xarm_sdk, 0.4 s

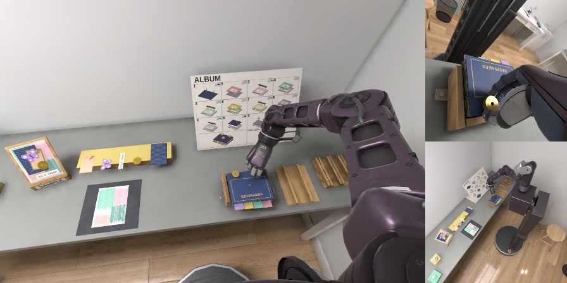R 417 -255 932, 0 0 -100, -69 72 0, 20, tips 13 22 104, 20 54 105, 5 54 105, -8 34 55, -18 33 50. Base. Camera 124 -19 1576, 57 -14 -81, -24 -97 0
arm.set_servo_cartesian([417.2, -254.7, 932.5, -179.9, 0.0, -136.2])
arm.set_gripper_position(211)
arm.move_thumb(12.6, 21.6, 104.0)
arm.move_index(19.9, 54.2, 105.0)
arm.move_middle(5.2, 54.1, 104.7)
arm.move_ring(-8.1, 34.0, 55.1)
arm.move_little(-17.9, 32.9, 50.0)
base.move(0.0, 0.0, 0.0)

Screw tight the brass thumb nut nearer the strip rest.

arm.set_servo_cartesian([416.0, -255.7, 931.9, -179.9, -0.1, -186.1])
arm.set_gripper_position(29)
arm.move_thumb(13.6, 32.7, 101.4)
arm.move_index(19.4, 49.3, 103.5)
arm.move_middle(5.2, 50.2, 102.5)
arm.move_ring(-8.1, 34.0, 52.1)
arm.move_little(-16.9, 32.9, 46.5)
